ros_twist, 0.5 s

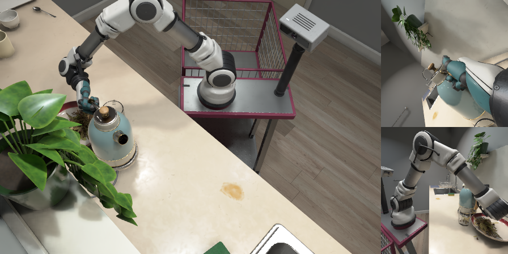R 534 -518 220, 36 93 -2, 93 -35 8, 0, tips 54 100 78, 23 46 76, 6 35 57, -12 45 64. Camera 1175 -284 1099, -54 5 -84, 1 100 5

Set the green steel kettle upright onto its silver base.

twist: {linear: {x: -0.004, y: 0.001, z: -0.021}, angular: {x: -0.01, y: 0.01, z: 0.00}}
gripper: {position: 0.000}
thumb: {thumb_x: 0.000, thumb_y: 0.000, thumb_z: 0.000}
index: {index_x: 0.000, index_y: 0.000, index_z: 0.000}
middle: {middle_x: 0.000, middle_y: 0.000, middle_z: 0.000}
ring: {ring_x: 0.000, ring_y: 0.000, ring_z: 0.000}
